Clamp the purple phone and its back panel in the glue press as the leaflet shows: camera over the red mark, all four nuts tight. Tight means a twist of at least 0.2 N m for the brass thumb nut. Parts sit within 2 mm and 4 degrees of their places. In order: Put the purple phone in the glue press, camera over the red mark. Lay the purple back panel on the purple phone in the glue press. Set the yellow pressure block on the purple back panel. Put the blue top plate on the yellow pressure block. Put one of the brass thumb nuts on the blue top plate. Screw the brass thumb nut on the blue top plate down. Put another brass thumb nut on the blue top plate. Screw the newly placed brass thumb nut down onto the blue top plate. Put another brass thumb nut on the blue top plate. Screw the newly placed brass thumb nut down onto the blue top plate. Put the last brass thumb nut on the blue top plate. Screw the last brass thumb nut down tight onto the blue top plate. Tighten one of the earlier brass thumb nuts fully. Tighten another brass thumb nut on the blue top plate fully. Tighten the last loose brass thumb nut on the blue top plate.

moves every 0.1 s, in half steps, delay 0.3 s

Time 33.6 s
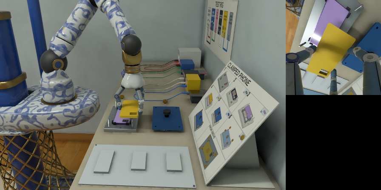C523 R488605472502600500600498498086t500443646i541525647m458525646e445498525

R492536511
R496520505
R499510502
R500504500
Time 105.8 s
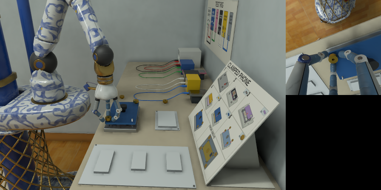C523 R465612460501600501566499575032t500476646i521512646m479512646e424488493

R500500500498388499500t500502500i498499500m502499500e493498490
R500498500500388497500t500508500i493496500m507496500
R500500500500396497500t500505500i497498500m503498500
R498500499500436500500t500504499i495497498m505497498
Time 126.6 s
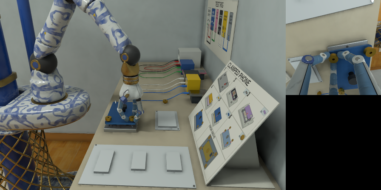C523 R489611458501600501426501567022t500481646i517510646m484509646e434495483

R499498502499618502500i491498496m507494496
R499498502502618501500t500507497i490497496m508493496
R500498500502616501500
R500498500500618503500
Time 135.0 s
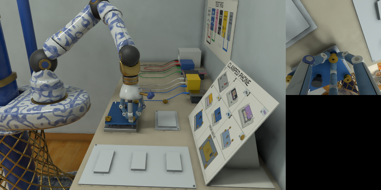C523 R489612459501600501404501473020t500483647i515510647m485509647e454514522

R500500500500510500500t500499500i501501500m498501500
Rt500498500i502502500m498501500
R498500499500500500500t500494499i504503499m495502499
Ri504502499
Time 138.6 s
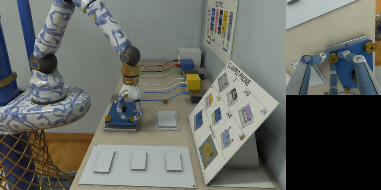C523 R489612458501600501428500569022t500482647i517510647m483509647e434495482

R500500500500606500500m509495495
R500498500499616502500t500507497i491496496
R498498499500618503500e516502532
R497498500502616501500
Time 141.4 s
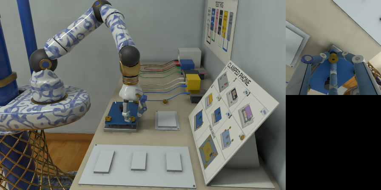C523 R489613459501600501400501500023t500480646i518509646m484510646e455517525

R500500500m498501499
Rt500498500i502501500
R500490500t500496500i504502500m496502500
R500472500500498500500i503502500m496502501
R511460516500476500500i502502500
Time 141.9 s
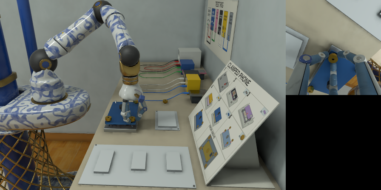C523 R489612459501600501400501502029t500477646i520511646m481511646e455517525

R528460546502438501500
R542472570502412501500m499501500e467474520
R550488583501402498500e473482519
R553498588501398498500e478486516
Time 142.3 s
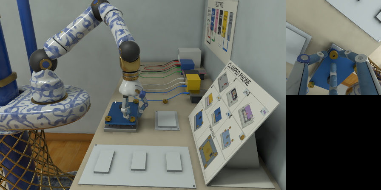C523 R490606462501600501401501488036t500474646i523513646m478513646e451512526

R554500591501398498500e483490512
R555500590501400498500
R555500590501400498500
R553500588501400498500
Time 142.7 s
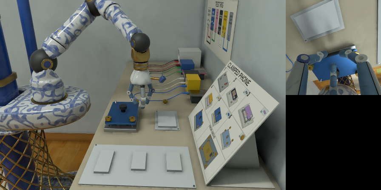C523 R501604480501600501436501423037t500474646i523513646m477513646e446509530

R552500590501398498500
R552500590501400498500e508514509
R553502588500400497500
R551512584500402497500
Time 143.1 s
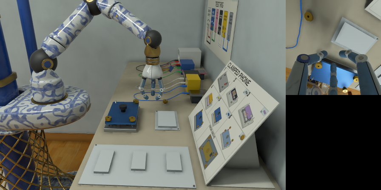C523 R513603501500600501509501400037t500474646i523513646m477514646e446509531

R544530574501406498500
R532546554501418498500
R517552528501434498500
R506544509501454498500
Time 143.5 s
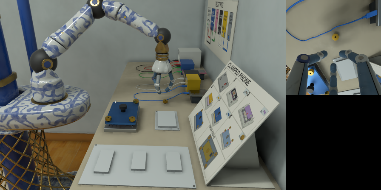C523 R524605520500600500575500434037t500474646i523513646m477514646e450515533

R500530503501476498500
R500516500501492498500
R500506500501498498500
R500502500
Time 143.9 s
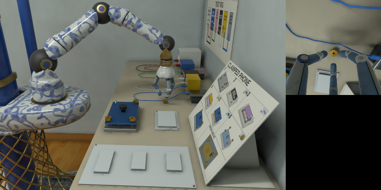C523 R527615526500600501596500473037t500474646i523513646m477514646e454519532

hold
hold
hold
R498500499
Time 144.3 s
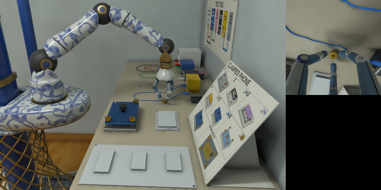C523 R527617526501600501597499475037t500474646i523513646m477514646e454519532

hold
R500500500
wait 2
R500508497500502500500e501508508
R501516496500506500500e506512509
R501520496500508500500
R500518497500508500500t500502500i498499500m502499500
R498512499500506500500t500508500i493496500m507496500
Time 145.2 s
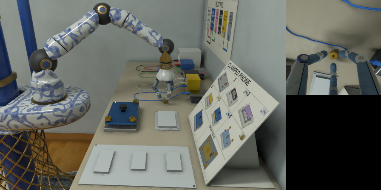C523 R527618526501600501596499473037t500474646i523513646m477514646e454520533

R500508500t500511500i490495500m510494500
R500504500498502499500t500511500i490495500m510494500
Rt500503499i495498498m504497498
R500500500500500500500t500505497i492496496m507496496
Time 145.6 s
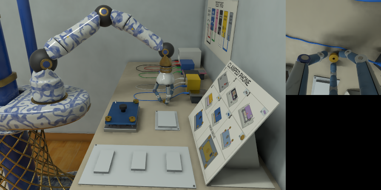C523 R527621526501600501595499469029t500478646i520511647m480512647e455522533

Rt500507495i489494493m511494493
Ri490494494m510494494
Rm510495495
R500494500t500507497
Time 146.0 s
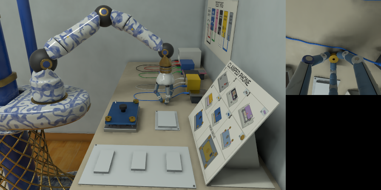C523 R527622526501600501595499468021t500482646i516509647m484509647e455522533

R500478500
R500458500500494500500
R494438498500460500500
R485426496500426500500
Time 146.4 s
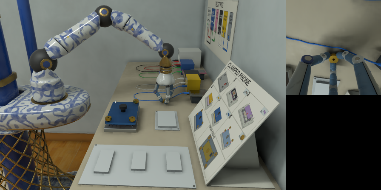C523 R527621526501600501595499468020t500482646i516509646m484509646e455521533

R464432488502406501500
R443450482502398501500
R428472476500396500500e449440464
R419490474500394500500e447446464
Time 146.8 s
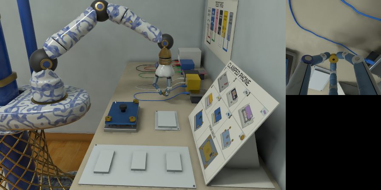C523 R525607525502600501600498506020t500482646i516509646m484509646e449510527

R417498474500396500500
R416500471499396502500
R416500471499396502500
R415500473500394500500
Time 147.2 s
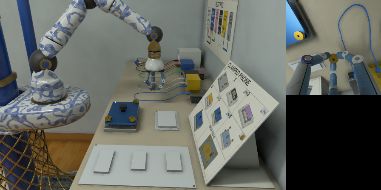C523 R509602519501600502565497576020t500482646i516509646m484509646e437497518

R415498473500394500500
R418498473498396499500
R419500474498398499500
R419502474497398500500
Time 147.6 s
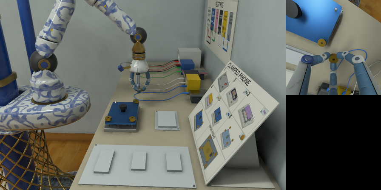C523 R491602512501600502491498600020t500482646i516509646m484509646e425489508

R428506476497408500500
R443512482500426500500
R467514490500452500500
R486514495499474502500
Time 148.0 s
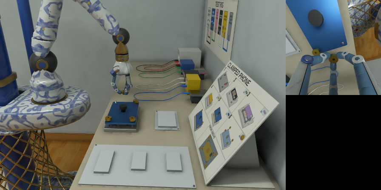C523 R473603506502600501424501565020t500482646i516509646m484509646e412484502

R497510498499488502500
hold
Ri491494495
R500500500500500500500
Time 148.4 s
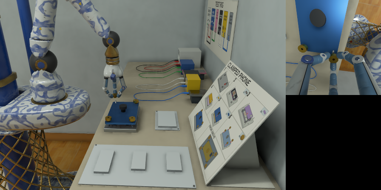C523 R467606504501600501407501537020t500482646i516509646m484509646e411484501

hold
hold
R500500500
hold
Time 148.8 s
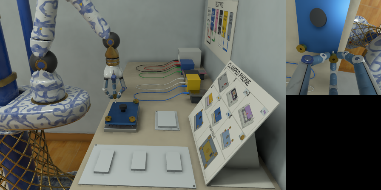C523 R467606504501600501407501536020t500482646i516508646m484509646e412484501

hold
R503502500
R504506498
R504508498
R501510498
R500510500
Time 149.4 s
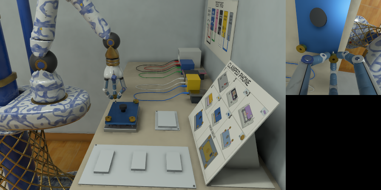C523 R467607504501600501407501536020t500482646i516508646m484509646e413484501

R500508500
R500508500
R499510502
R499510502
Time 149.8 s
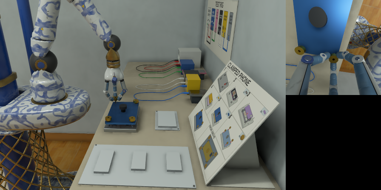C523 R468609503501600501407501536020t500482646i516508646m484509646e415485502

R497506500
R498502499
Ri491496496m509494495
hold
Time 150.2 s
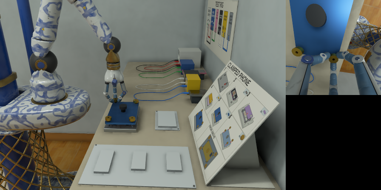C523 R467611504501600501407501536020t500482646i516508645m484509646e416485502

hold
R499500502500548500500e503500512
R499502502500598500500
R500502500502614501500
R498500499502616501500
R500500500500616503500
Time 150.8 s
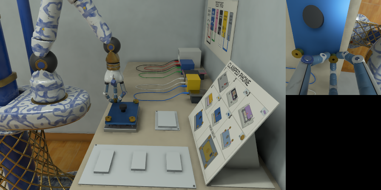C523 R467612504502600501419501558020t500482646i516508646m484509646e417485504

R500502500500614503500
R500502500500614500500
R499500502500614500500
R500500500502614501500
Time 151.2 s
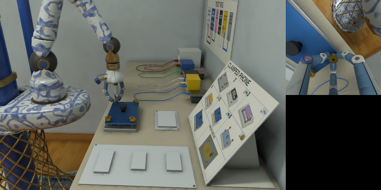C523 R467612504501600501493499600020t500482646i516508646m484509646e417485506

R500502500502614501500e500504520
R500502500500614500500
R500500500500616500500
R500502500500616500500
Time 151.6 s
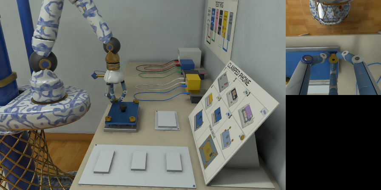C523 R467612504501600501572498569020t500482646i516508646m484509646e417486509

R500502500500614500500
R500500500500614500500
R500502500502614501500
R500502500502614501500e503508532
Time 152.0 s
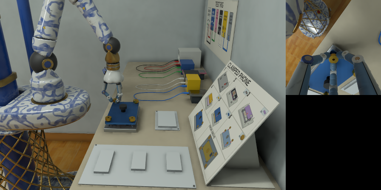C523 R467612504501600501599499488020t500482646i516508646m485509646e416486513

R500502500500616500500i490497496m508493496
R500502500500614500500
R501502498500614500500
R500502497500616500500
